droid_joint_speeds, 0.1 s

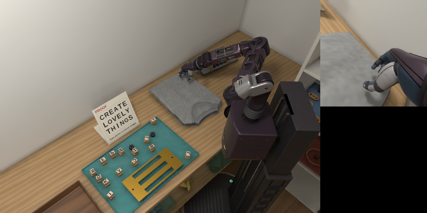R joints 64 125 -92 119 67 -23 45, 270 -511 80, 13 8 -99, 87 -49 7, 21, tips 13 16 105, 13 63 106, 5 37 62, -8 34 55, -18 33 49. Torso joints 594. Base. Camera 384 696 1246, 1 -65 -76, -100 -3 1

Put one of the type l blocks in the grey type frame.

[0.24, -0.36, 0.10, 0.44, -0.21, -0.45, 0.22, 0.74, 0.000, 0.000, 0.000, 0.000, 0.000, 0.000, 0.000, 0.000, 0.000, 0.000, 0.000, 0.000, 0.000, 0.000, 0.000, 0.002, 0.000, 0.000, 0.00]
